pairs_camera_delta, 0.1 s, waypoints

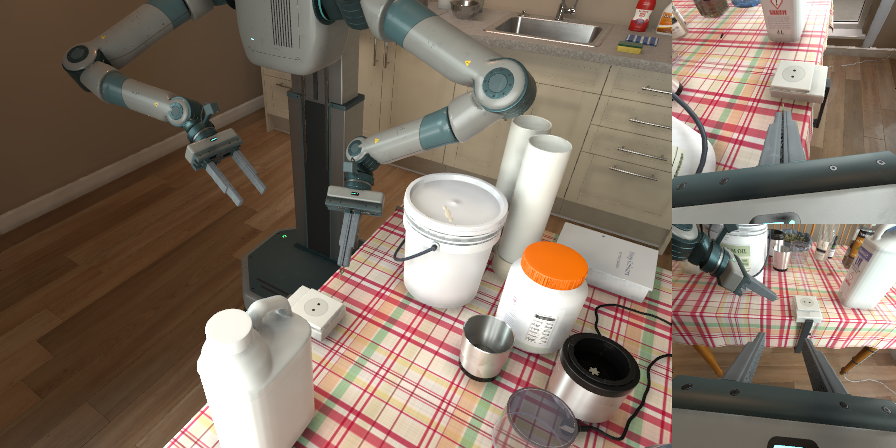R -203 -72 1072, 63 77 -13, -67 45 -60, 60. L 18 83 1021, -19 96 -22, -97 -15 19, 1. Camera 736, 0 -80 -59

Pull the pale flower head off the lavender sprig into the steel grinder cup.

R: position x=-1 y=+0 z=+0 | L: position x=-16 y=+22 z=-79 rotation rx=+0.6 ry=-12.1 rz=-8.2 grip=-1
